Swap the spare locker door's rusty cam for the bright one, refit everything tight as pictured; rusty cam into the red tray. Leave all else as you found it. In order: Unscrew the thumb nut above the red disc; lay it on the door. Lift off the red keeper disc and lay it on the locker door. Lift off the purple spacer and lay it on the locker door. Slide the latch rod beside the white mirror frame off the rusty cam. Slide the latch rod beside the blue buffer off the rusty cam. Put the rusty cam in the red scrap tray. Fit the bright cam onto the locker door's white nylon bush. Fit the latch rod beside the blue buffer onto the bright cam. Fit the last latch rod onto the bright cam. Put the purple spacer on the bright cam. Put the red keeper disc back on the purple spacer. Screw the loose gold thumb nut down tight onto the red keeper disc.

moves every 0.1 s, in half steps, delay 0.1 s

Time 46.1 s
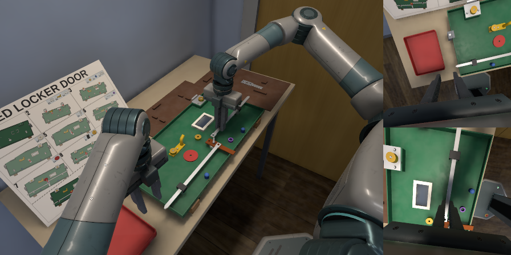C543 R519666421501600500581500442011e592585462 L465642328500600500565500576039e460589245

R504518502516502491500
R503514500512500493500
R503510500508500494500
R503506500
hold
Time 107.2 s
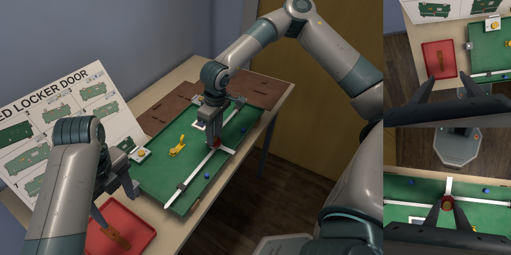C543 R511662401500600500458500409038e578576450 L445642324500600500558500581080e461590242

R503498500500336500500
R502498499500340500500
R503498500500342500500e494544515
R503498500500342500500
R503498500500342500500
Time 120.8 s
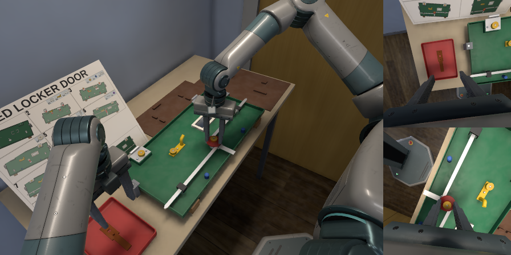C543 R511662402500600500401500511038e579564444 L445642324500600500558500581080e461590242

R503498500500336500500
R502498499500334500500e494554529
R503498500500334500500
R503498500500334500500
R503500500500336500500
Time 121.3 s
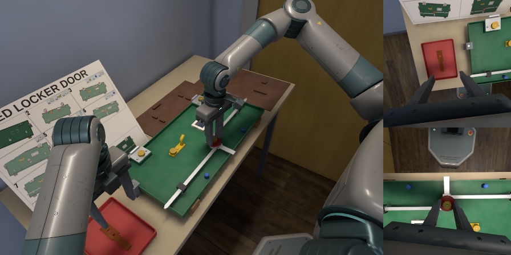C543 R511662401500600500447500415038e578575450 L445642324500600500558500581080e461590241

R503500500498338501500e494546519
R503500500498340501500
R503498500500340500500
R503498500500342500500
R503498500500342500500
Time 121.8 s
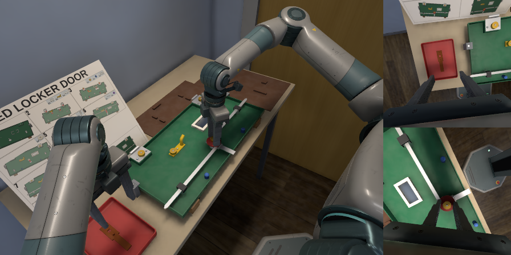C543 R511662401500600500551500414038e578583453 L445642324500600500559500581080e461590242

R503498500500342500500e493540510
R503498500500342500500
R502498499500342500500
R503500500500342500500e492534506
R503500500500342500500
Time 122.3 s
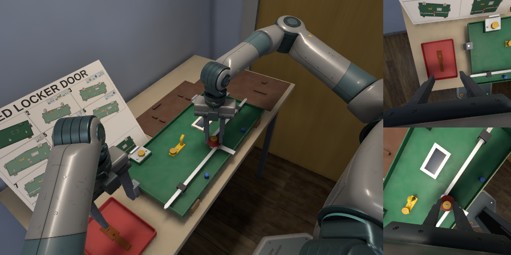C543 R511662401500600500600500503038e577591456 L445642324500600500558500581080e461590242

R503498500500342500500
R503498500500342500500
R503498500500342500500e491530502
R503498500500342500500
R503498500500342500500
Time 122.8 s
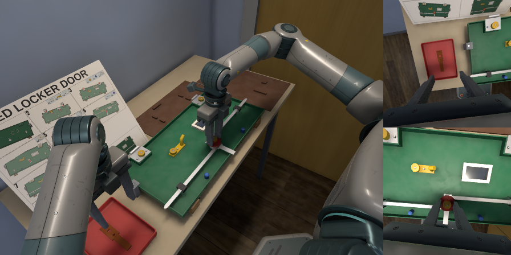C543 R511662402500600500546500589038e576596457 L445642324500600500558500581080e461590241

R503498500500342500500
R503498500500362500500e492522499
R503500500500406500500
R502498499501450502462
hold
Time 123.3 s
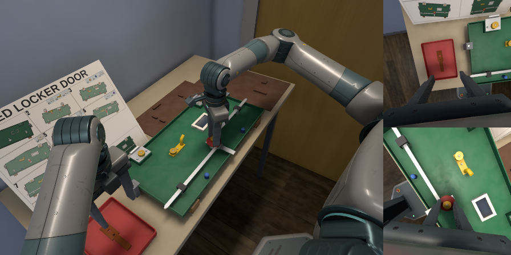C543 R511662402500600500467500594025e575600457 L445642324500600500558500581080e461590242

hold
hold
R503498500500522500500
R503498500500566500500
R503498500500610500500
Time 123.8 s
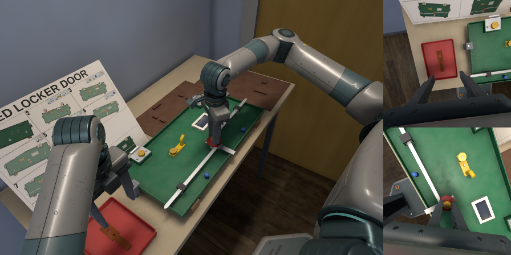C543 R511662402500600500474500597025e575600457 L445642324500600500559500581080e461590242

R503498500500638500500e502478496
R503498500500652500500
R503500500502656499500
R503500500502658499500
R503500500502658499500e502468493
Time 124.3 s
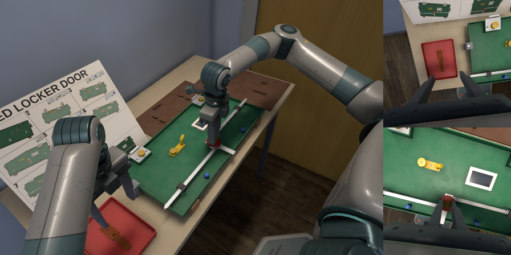C543 R511662402500600500558500581025e576596457 L445642324500600500558500581080e461590242

R503500500502658499500
R503500500502658499500
R503500500500658500500
R503500500500658500500e500470490
R503500500500658500500
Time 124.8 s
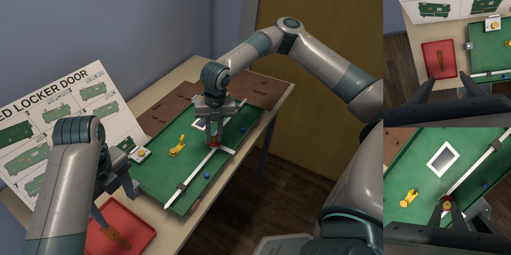C543 R511662402500600500598500478025e577589455 L445642324500600500558500581080e461590242

R503500500500658500500
R503500500500658500500e499466486
R504500499500658500500
R504500499500658500500
R504500499500660500500e501460482
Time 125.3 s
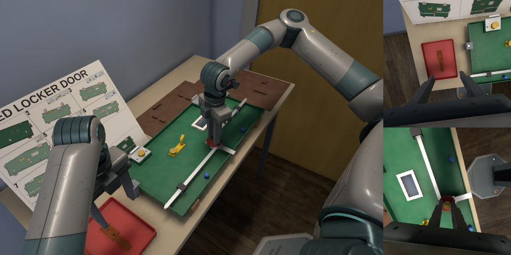C543 R511662402500600500528500404025e578582453 L445642324500600500558500581080e461590242

R504500499500662500500
R504500499500664500500
R504500499500666500500e499454476
R504500499500666500500
R504500499500666500500
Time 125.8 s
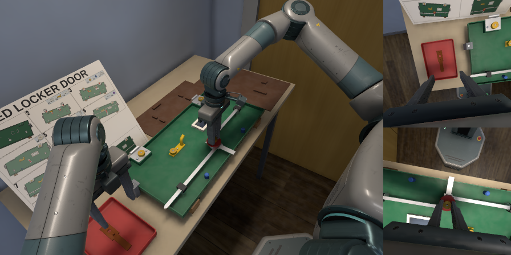C543 R511662402500600500427500432025e579573449 L445642324500600500559500581080e461590242

R504500499500666500500
R504500499500666500500e497448462
R504500499500668500500
R504500499500666500500
R503500500500636500500
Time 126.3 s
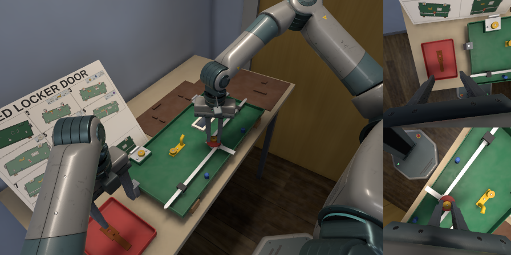C543 R511662401499600500407499536025e579562442 L445642324500600500558500581080e461590242

R504498502500588500500
hold
hold
hold
hold
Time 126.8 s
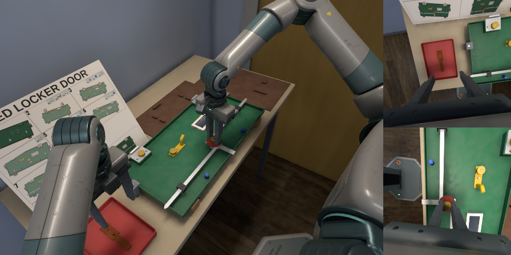C543 R511662401499600500427500568023e579559439 L445642324500600500558500581080e461590242

R504498499500502500527
hold
R503498500500500500500
hold
hold
R503488500
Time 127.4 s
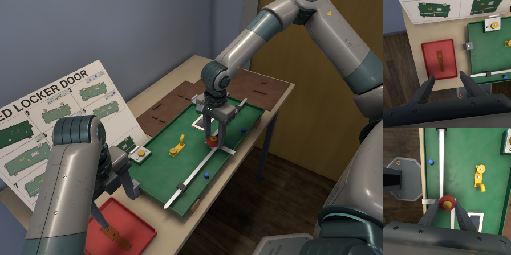C543 R511662402500600500427500568050e579559439 L445642324500600500559500581080e461590242

R504470499
R517444502500490500500
R536420508500476500540
R572406519500454500500
R606400528500432500500
